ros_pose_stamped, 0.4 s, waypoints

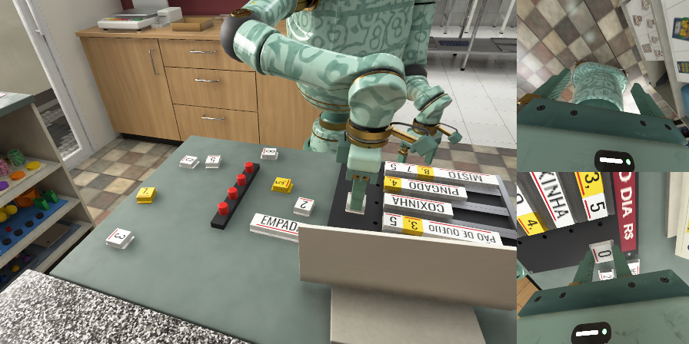R 548 -373 929, 0 0 -100, 72 -69 0, 33. L 345 44 733, 0 0 -100, 0 -100 0, 110. Base. Camera 880 -706 1312, -75 31 -58, 42 91 -6
right_pose: {position: {x: 0.5483, y: -0.3733, z: 0.9290}, orientation: {x: 0.919, y: 0.394, z: -0.001, w: 0.001}}
right_gripper: {position: 0.0327}
left_pose: {position: {x: 0.3454, y: 0.0441, z: 0.7335}, orientation: {x: -1.000, y: 0.000, z: 0.000, w: 0.000}}
left_gripper: {position: 0.1100}
base: {forward: 0.0000, left: 0.0000, turn_left: 0.000}

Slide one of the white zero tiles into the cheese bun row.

right_pose: {position: {x: 0.5695, y: -0.3550, z: 0.9206}, orientation: {x: 0.920, y: 0.391, z: 0.000, w: 0.002}}
right_gripper: {position: 0.0000}
left_pose: {position: {x: 0.3453, y: 0.0441, z: 0.7335}, orientation: {x: -1.000, y: 0.000, z: 0.000, w: 0.000}}
base: {forward: 0.0000, left: 0.0001, turn_left: 0.000}
